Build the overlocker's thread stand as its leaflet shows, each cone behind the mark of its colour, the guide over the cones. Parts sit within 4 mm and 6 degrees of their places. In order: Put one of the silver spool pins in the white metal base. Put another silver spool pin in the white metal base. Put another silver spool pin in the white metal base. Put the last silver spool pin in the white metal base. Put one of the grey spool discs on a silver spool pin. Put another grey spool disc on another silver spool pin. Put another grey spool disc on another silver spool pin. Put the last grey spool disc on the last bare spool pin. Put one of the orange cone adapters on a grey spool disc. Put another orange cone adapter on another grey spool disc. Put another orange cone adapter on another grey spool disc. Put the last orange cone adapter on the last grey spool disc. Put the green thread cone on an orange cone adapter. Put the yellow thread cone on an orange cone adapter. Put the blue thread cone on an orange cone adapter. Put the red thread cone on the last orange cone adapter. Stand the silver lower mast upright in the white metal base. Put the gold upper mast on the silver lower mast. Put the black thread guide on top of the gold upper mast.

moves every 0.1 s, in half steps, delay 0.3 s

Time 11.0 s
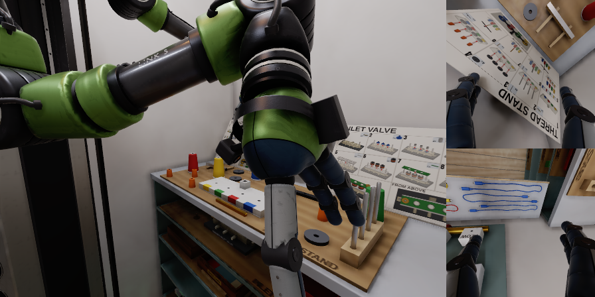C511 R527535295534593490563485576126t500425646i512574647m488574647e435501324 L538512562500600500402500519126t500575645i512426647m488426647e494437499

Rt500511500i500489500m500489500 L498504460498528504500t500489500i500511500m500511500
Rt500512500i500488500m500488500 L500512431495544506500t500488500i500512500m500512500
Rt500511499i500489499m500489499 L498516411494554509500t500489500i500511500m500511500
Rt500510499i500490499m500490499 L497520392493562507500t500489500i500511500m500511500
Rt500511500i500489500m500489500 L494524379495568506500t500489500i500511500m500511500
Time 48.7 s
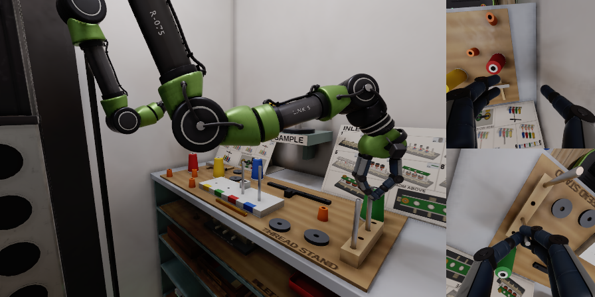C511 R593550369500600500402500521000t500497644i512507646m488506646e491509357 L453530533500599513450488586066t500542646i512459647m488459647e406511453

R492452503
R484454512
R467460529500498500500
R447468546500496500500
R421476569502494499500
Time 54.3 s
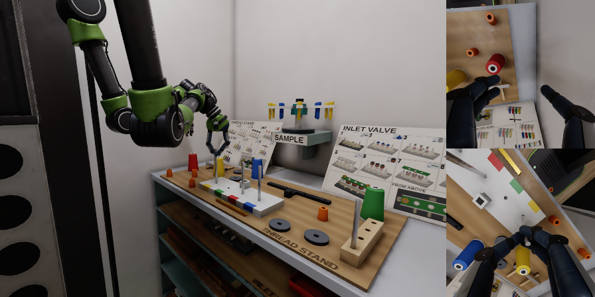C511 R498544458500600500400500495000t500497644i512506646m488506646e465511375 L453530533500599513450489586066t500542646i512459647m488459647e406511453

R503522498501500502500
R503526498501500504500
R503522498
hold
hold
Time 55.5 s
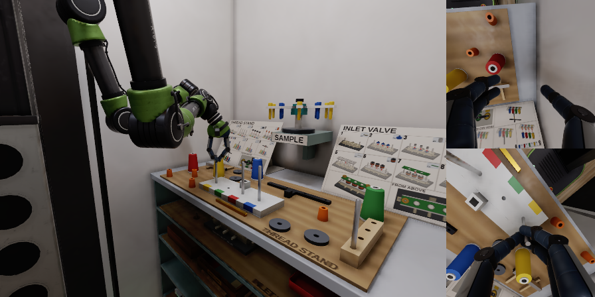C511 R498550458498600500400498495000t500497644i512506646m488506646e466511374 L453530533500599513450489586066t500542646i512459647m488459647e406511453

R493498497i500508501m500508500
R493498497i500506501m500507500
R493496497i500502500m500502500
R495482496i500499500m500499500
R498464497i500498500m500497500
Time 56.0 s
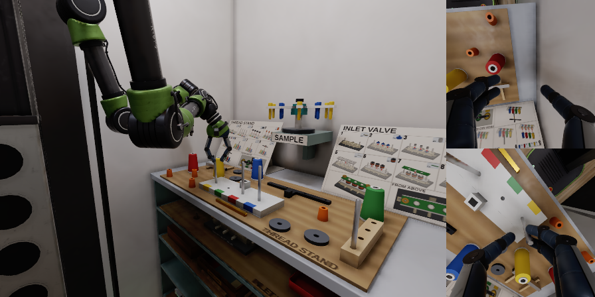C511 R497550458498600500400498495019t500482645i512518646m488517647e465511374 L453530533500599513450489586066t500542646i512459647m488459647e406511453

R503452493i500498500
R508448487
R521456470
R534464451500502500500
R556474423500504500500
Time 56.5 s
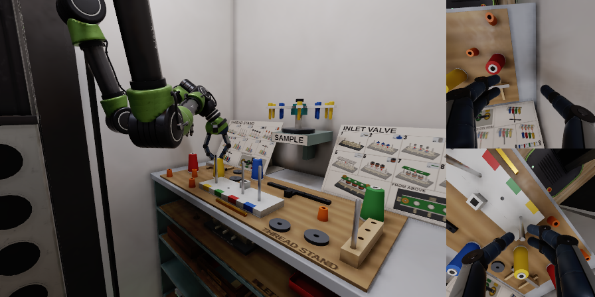C511 R497546458498600500400498495020t500481645i512519647m488518647e465511374 L453530533500599513450489586066t500542646i512459647m488459647e406511453

R572480402500506500500
R587486381499508498500
R595488371499508498500
R598492366499510498500
R597494364499512498500
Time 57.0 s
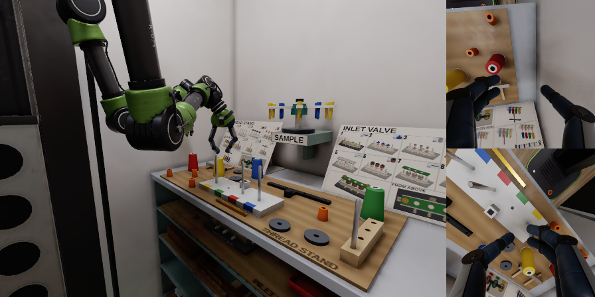C511 R504539448498600501400498496020t500481645i512518647m488517647e466512368 L453530533500599513450489586066t500542646i512459647m488459647e406511453

R599498363499514498500
R599500363500514497500
R599500363500516497500
R599500363499516496500
R600500365498518497500
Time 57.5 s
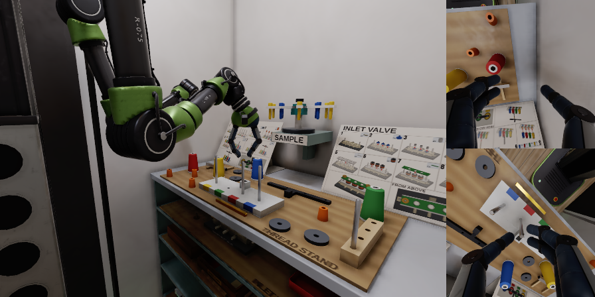C511 R523537422498600501400498503020t500481645i512518647m488517647e463514355 L453530533500599513450489586066t500542646i512459647m488459647e406511453

R600500365498518497500
R600500365499518498500
R602500364499518498500
R603498365499518498500
R603496365498518497500
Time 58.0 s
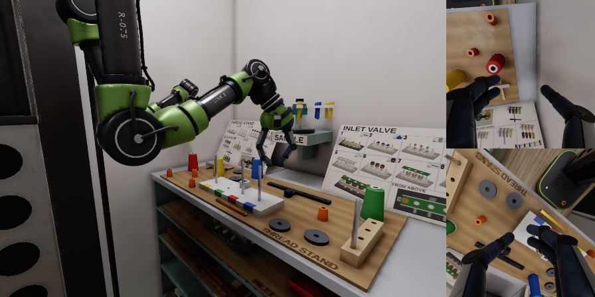C511 R542537395499600501401498515020t500481645i512518647m488517647e460514351 L453530533500599513450489586066t500542646i512459647m488459647e406511453

R597496371498518497500
R592498381498516497500
R577502398499514498500
R561506420497510500500
R540518447
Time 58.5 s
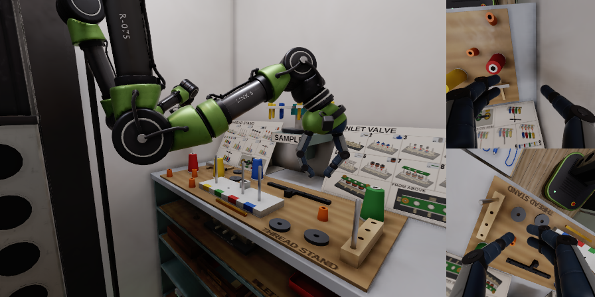C511 R561537368499600501404499527020t500481645i512518647m488517647e467514354 L453530533500599513450489586066t500542646i512459647m488459647e406511453

R524526468499504498500
R511524485
hold
hold
hold
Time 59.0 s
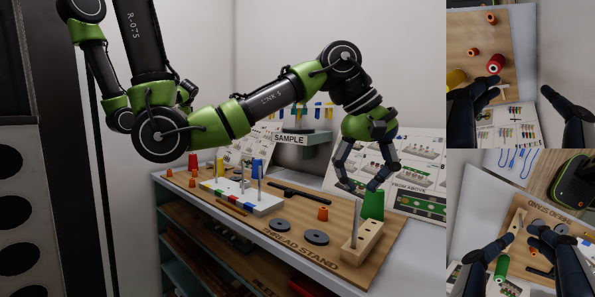C511 R573539353499600500406499533020t500481645i512518647m488517647e476513353 L453530533500599513450488586066t500542646i512459647m488459647e406511453

hold
hold
hold
hold
R496498501
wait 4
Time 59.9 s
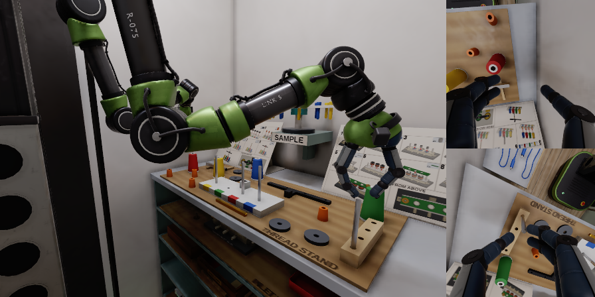C511 R574541352500600500406500534020t500481645i512518647m488517647e475513353 L453530533500599513450488586066t500542646i512459647m488459647e406511453

R500512500
R498524501
R498536501
R497540500
R497538500
R497530500
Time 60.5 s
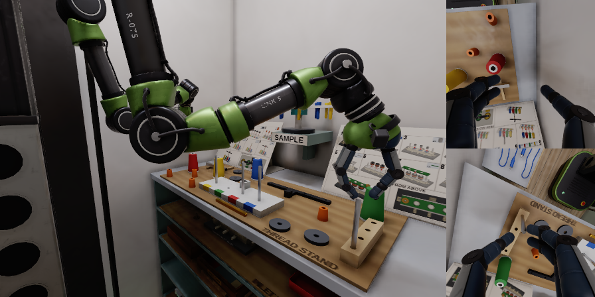C511 R574543352500600500406500534020t500481645i512518647m488517647e475513353 L453530533500599513450488586066t500542646i512459647m488459647e406511453

R497520500
hold
hold
hold
R499498498
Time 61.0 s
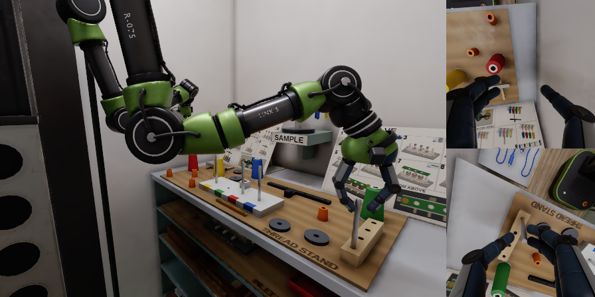C511 R574550352500600500406500534020t500481645i512518647m488517647e473513353 L453530533500599513450488586066t500542646i512459647m488459647e406511453

hold
Rt500505500i500495500m500495500 L514506495498508501500
R499500498 L541522488498520504500
R499500498497500500500t500505500i500495500m500495500 L576540480496538505500
Rt500505500i500495500m500495500 L606556473495552506500
Rt500505500i500495500m500495500 L627566468492564506500
R499500498500500500500t500505500i500495500m500495500 L638572466492570506500
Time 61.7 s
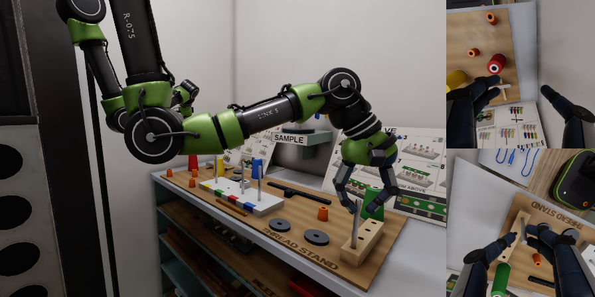C511 R574550352500600500406500534014t500484646i512515647m488515647e473513353 L455531532499599513453489588066t500542646i512459647m488459647e407511453

Rt500505500i500494500m500495500 L642574465491572504500
Rt500505500i500494500m500495500 L643576467491572501500
Rt500502499i500498499m500498499 L643574467491574501500
Rt500504497i500497498m500497498 L640572466491574501500
L639568464492572499500
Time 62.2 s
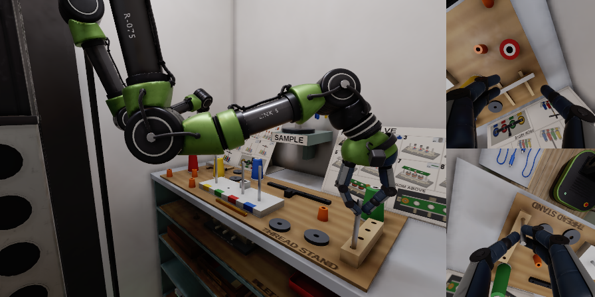C511 R574551352500600499406500534000t500491646i512509647m488508647e473513353 L478544526498600508493492599066t500542646i512459647m488459647e413509454

Rt500506498i500495498m500495498 L635564465492572499500
L626560467493566497500
L607554470495558496500
R497490500 L581552476497544495500
R497476500 L553552484498530497500
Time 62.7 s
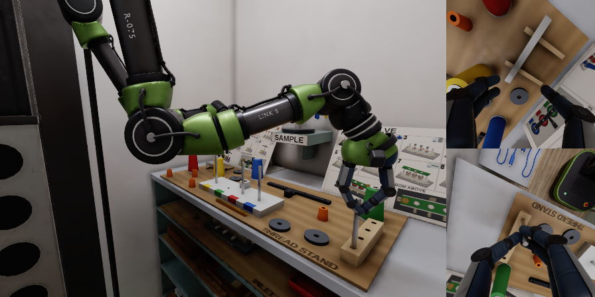C511 R574551352500600499406500534000t500494644i512506646m488506646e473513353 L507558519498600502541499591066t500542646i512459647m488459647e426504457

R497464500 L527544490
R497454500 L512528496
R495452503
R490450510502500499500
R481452526503498498500
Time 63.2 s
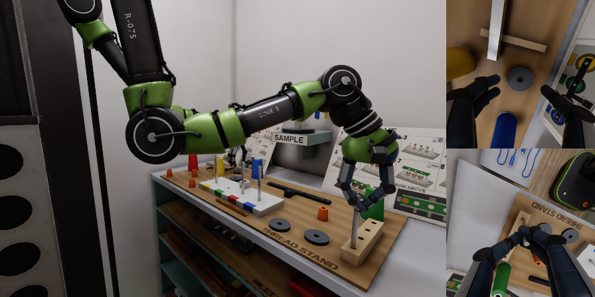C511 R574548352500600500406500534000t500495644i512505646m488504646e473513353 L523569514499600500566501575066t500542646i512459647m488459647e436498461

R468458545505496494500
R452464571507494493500
R437468594509494489500
R427468614509492489500
R419470627508492487500
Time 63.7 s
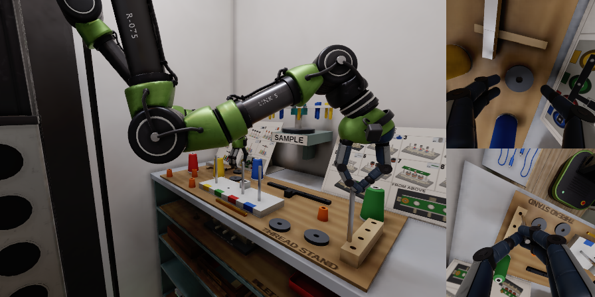C511 R572539355501600501406501533000t500496644i512504646m488504646e473513353 L523571514499600500567500574066t500542646i512459647m488459647e437497461

R418470633506492488500
R417470635506492491500
R418470637506492491500t500501500i500499500m500499500
R418470637504492492500
R418470637501492494500
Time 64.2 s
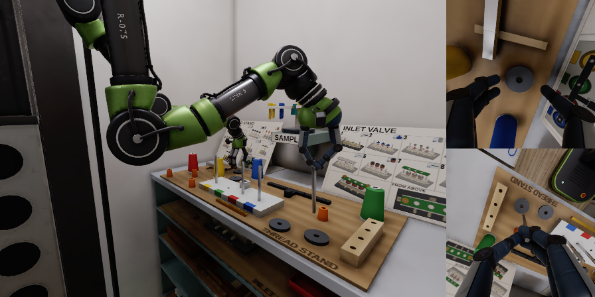C511 R559533377510599505404508528000t500496644i512504646m488504646e462514353 L523571514500600500567500574066t500542646i512459647m488459647e437497461

R416472636500492497500
R413476636499490498500
R410484636498490501500
R405492632496490505500
R399502626494488509500
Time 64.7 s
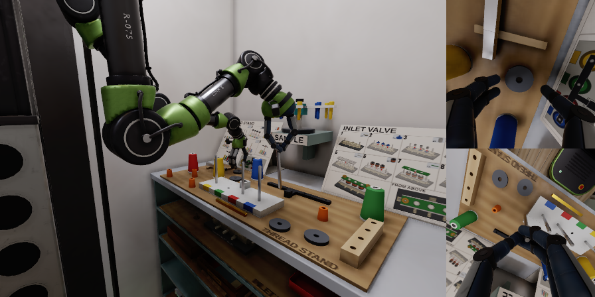C511 R544527405515599507404513523000t500495645i512505646m488505646e462514353 L523571514500600500567500574066t500542646i512459647m488459647e437497461

R394516613492488513500
R393532598492486516500
R402548580490488517500
R416558558493488517500
R436564538493492515500
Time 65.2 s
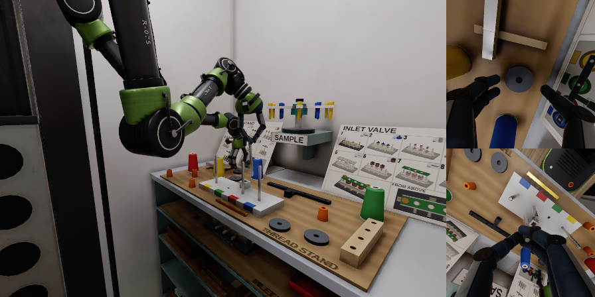C511 R526527431512599505402511516000t500495645i512505646m488505646e467513363 L523571514500600500567500574066t500542646i512459647m488459647e437497461

R458566520
R477556509497498507500
R490536503501498504500
hold
hold
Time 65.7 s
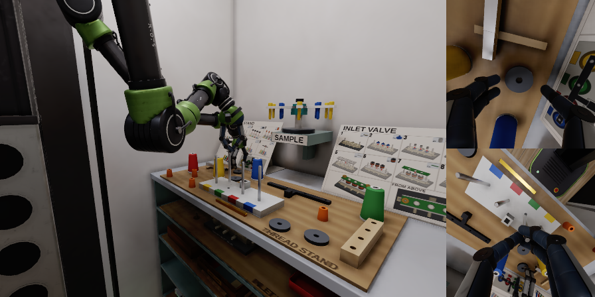C511 R511538443502600500400502509000t500495645i512505646m488505646e467512368 L523571514500600500567500574066t500542646i512459647m488459647e437497461

hold
hold
hold
hold
hold
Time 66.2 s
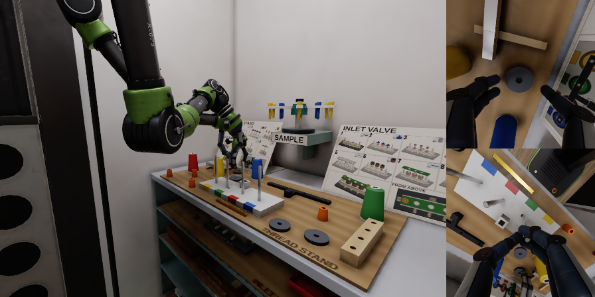C511 R510542444500600500400500508000t500495645i512505646m488505646e466512367 L523571514500600500567500574066t500542646i512459647m488459647e437497461

hold
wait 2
R503496498
R507494495
hold
hold
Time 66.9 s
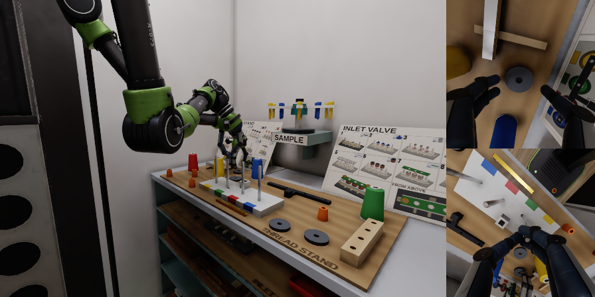C511 R510542444500600500400500508000t500495645i512505646m488505646e466512367 L523571514500600500567500574066t500542646i512459647m488459647e437497461

hold
R499498498
hold
hold
hold
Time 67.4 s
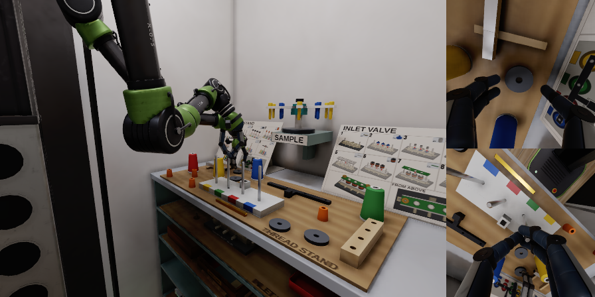C511 R511542443500600500400500508000t500495645i512505646m488505646e466512367 L523571514500600500567500574066t500542646i512459647m488459647e437497461

hold
hold
hold
L499508498
R499500498 L498520497
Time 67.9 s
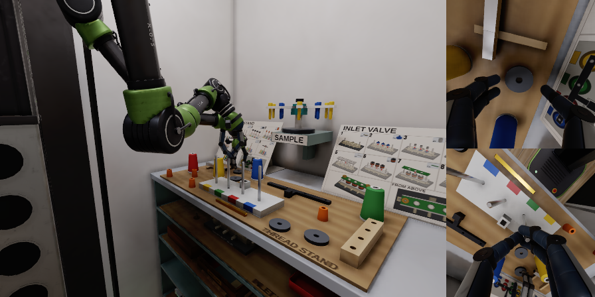C511 R511542443500600500400500508000t500495645i512505646m488505646e466512367 L523571514500600500567500574066t500542646i512459647m488459647e437497461

R499502498 L499530498499502498500
R499504498 L499536498
R499506498 L499532498
R499508498 L499526498
R499512498 L499516498
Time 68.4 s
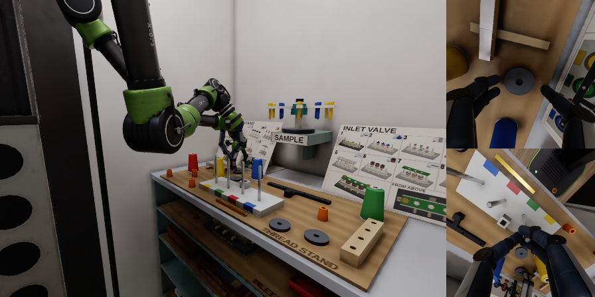C511 R511542443500600500400500508000t500495645i512505646m488505646e466512367 L523574514500600500567500574066t500542646i512459647m488459647e437497461

R499516498
R499522498
R500524500
R500520500
Lt500501500
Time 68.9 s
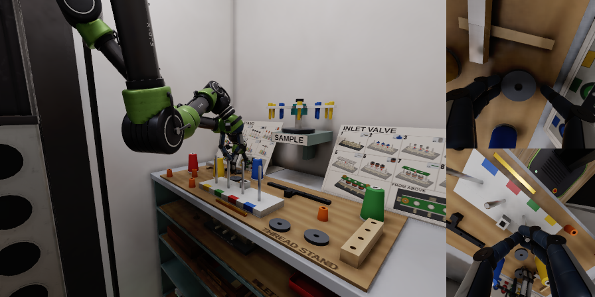C511 R511544443500600500400500508000t500495645i512505646m488505646e466513366 L523578514500600499567500574066t500542646i512458646m488459646e439496462

hold
hold
hold
R497498500t500498500i500502500m500502500 L498500497t500495500i500505500m500505500
R496498498t500484502i500515502m500516502
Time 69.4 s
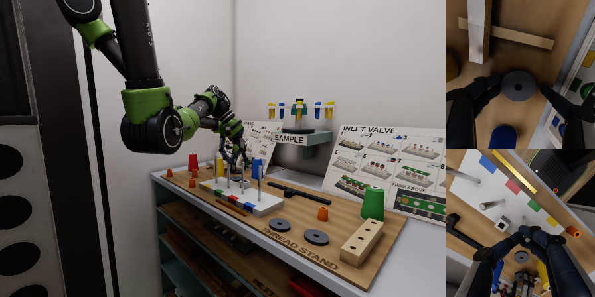C511 R511548443500600500400500508000t500495645i512505646m488505646e466513365 L523578514500600499567500574066t500542645i512458646m488458646e439496462

R494498499t500474502i500524502m500528502 L498498497
R493498497t500471501i500528501m500532501 Lt500495500i500505500m500505500
R492498499t500475499i500524499m500528499 Lt500495500i500505500m500505500
Ri500519498m500516498 Lt500495500i500505500m500505500
R494500499i500510499m500506499 Lt500495500i500505500m500505500
R494496499 Lt500499500i500505500m500505500
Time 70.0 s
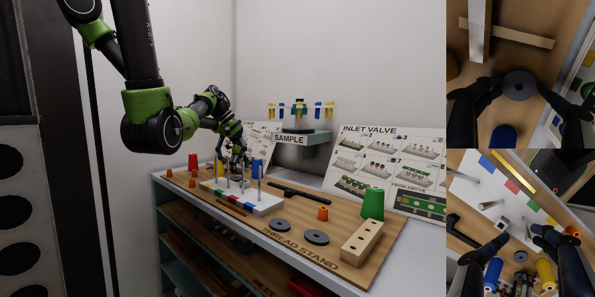C511 R510547443500600500400500508044t500469647i512528648m488531648e466513365 L523578514500600500567500574057t500537646i512463646m488464646e438496462

R494482499i500501500 Lt500497500i500502500m500502500
R496464498 L497500500t500494499i500503500m500503500
R501452494
R506450488 Lt500493499
R519460474 Li500504499m500504499
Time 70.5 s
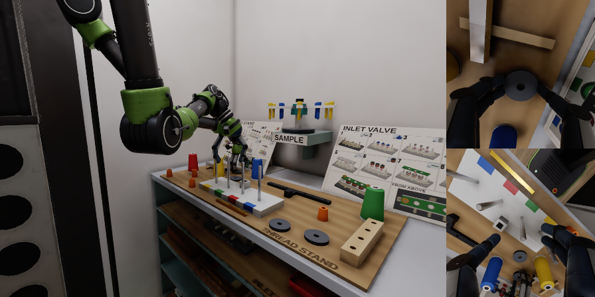C511 R509546443500600500400500508067t500458646i512541647m488541647e466513365 L523578514500600500567500574052t500536646i512466647m488467647e438496462

R532474455 L497496500
R553490430 L498482497
R571500407 L499466491
R586508387 L501446474502504499500
R595514375 L500436451502510499500
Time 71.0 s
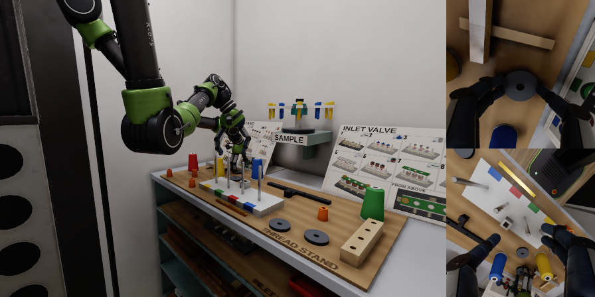C511 R512538439500600500400500508067t500458646i512541647m488541647e466513365 L523578514500600499567500574051t500534646i512466646m488467647e438496462

R599520370 L501428418500518500500
R600526368 L501422391500524500500
R600534368 L504420367500530500500
R601542369 L503422356501532502500
R597550371 L504426347500534503500
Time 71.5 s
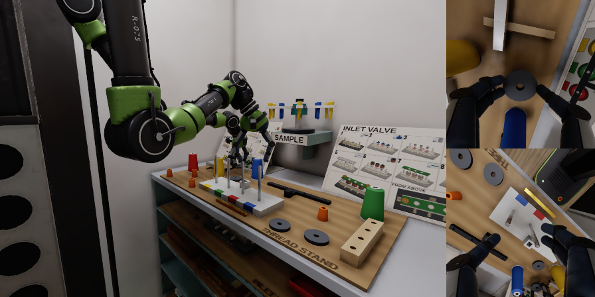C511 R530541417499600500400499508067t500458646i512541647m488541647e463514354 L523567506501600500572499570051t500534646i512466646m488467647e433500458

R594560374 L505430342500534503500
R589570377 L504434340500534503500
R586578382 L501438337500534503500
R574580398 L500438338500536503500
R560580415 L495440339498536504500
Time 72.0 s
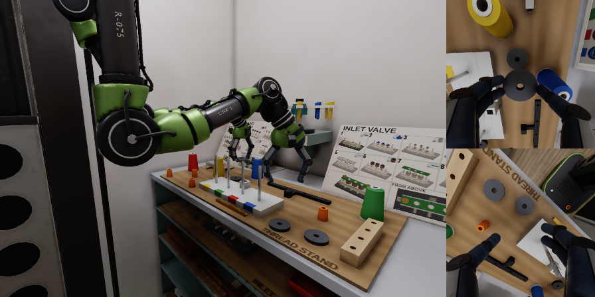C511 R549550391499600501400499508067t500458646i512541647m488541647e458514350 L524552477500600501585499553051t500534646i512466646m488467647e426506447

R539576440 L493442345498534501500
R523570464 L489448358497532500500
R510548483 L487460379496528498500
R503526493 L489474405496522498500
L491498435497516500500
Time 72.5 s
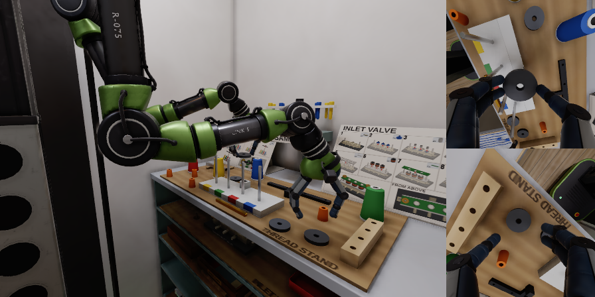C511 R561566373499600501400499508067t500458646i512541647m488541647e460514352 L523541446499600502595500531051t500534646i512466646m488467647e423507438

L494516460
L495520479
hold
L496504498499502498500
L497500500
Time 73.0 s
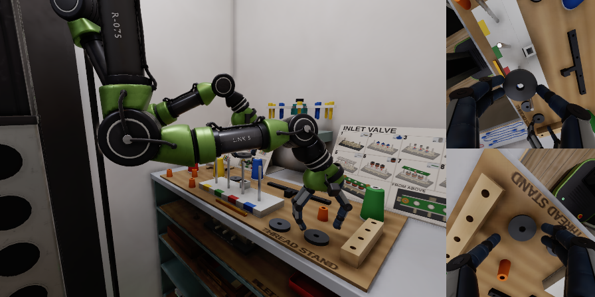C511 R562571371500600500400500508067t500458646i512541647m488541647e461514352 L521538430500600500598500519051t500534646i512466646m488467647e422508434

hold
hold
R497508502 L494500499
R497520502 L493504497
R497530502 L493508497
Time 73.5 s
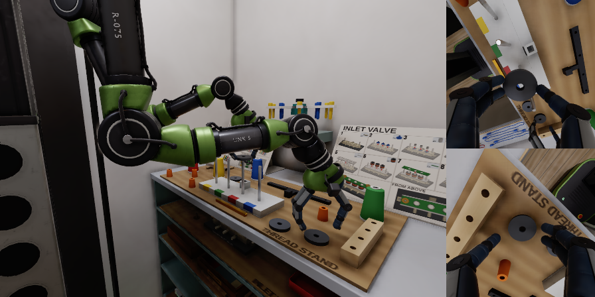C511 R562571371500600500400500508067t500458646i512541647m488541647e461514352 L521540429500600500598500518051t500534646i512466646m488467647e421508433

R498534501 L494510499
R498532501 L494512499
R498528501 L496514501
L496522501
R497508500 L497530500
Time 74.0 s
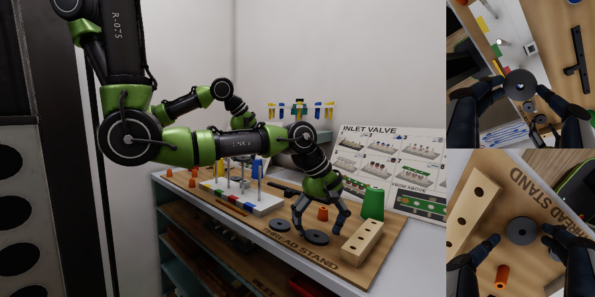C511 R562575371500600500400500508067t500458646i512541647m488541647e461514352 L521541429500600500598500518051t500534646i512466646m488467647e420509433

L497546500
Ri500499500 L497560500
L498572501
L498576501
L498576501
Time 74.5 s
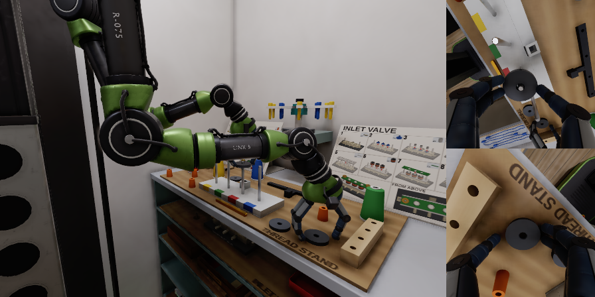C511 R563578372500600500400500508067t500458646i512542647m488541647e462514352 L521547429500600500598500518051t500534646i512466646m488467647e419509433

L498574501
Rm500499500 L498564501499500498500
L498552501
L497532500
hold
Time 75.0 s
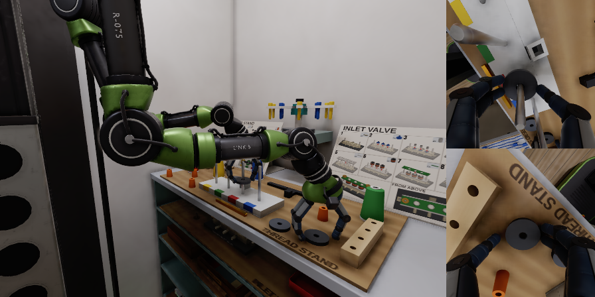C511 R563578372500600500400500508067t500458646i512542647m488541647e462514352 L521562429500600500598500518051t500534646i512466646m488467647e417510434

hold
hold
Ri500498500 L498500501
hold
Rt500505500i500495500m500495500 Lt500497500i500502500m500502500
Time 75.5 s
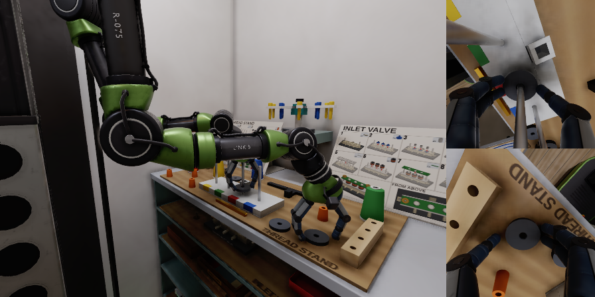C511 R563578372500600500400500508067t500458646i512542647m488541647e462514352 L521567429501600499598500518051t500534646i512466646m488467647e417510434

R497500500 L498496501t500499500i500501500m500501500
R497498500 Lt500502500i500498500m500498500
Rt500505500i500495500m500495500 L497496500t500503500i500497500m500497500
Rt500505500i500495500m500495500 L497490500t500504500i500496500m500496500
Rt500505500i500495500m500495500 L497474500t500506500i500494500m500494500
Rt500505500i500495500m500495500 L497450502500494500500i500496500
Rt500501500i500495500m500495500 L496428508500486500500
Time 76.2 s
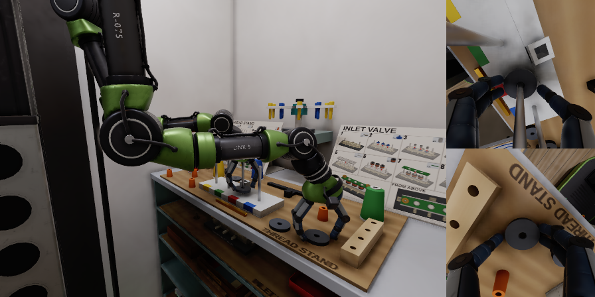C511 R563578372500600500400500508058t500463646i512537647m488537647e461514352 L521567429501600499598500518055t500537646i512464646m488465647e417510434

Rt500503500i500498500m500498500 L497412520503472500500m500498500
Rt500506499i500497499m500496499 L494402533504458499500
Rm500497499 L494402546504446499500
Ri500496499m500496499 L492408557503438498500
Rt500506499 L490418569503434498500
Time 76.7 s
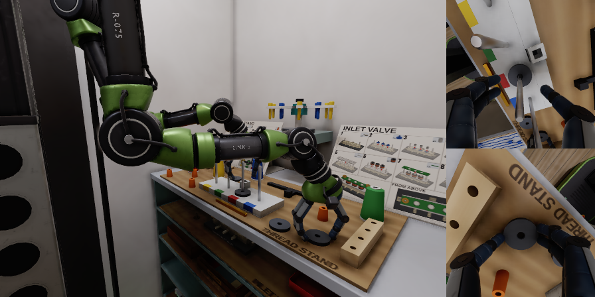C511 R562578372500600500400500508052t500465646i512534647m488534647e461514352 L521556431501600500597499526065t500542646i512459646m488459647e417510434

L487432578503434498500
R496490501 L484452588503436498500
R496474501 L484470598503440498500
R491450509 L483496610502440499500
R483426522 L481518624499440498500
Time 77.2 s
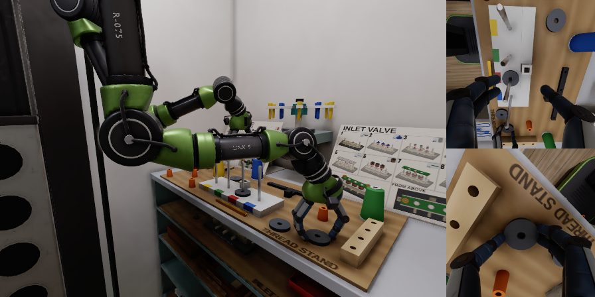C511 R563578371500600500400500508052t500466646i512534646m488534647e461514352 L519540443502600502577497563065t500542646i512459646m488459647e421508434

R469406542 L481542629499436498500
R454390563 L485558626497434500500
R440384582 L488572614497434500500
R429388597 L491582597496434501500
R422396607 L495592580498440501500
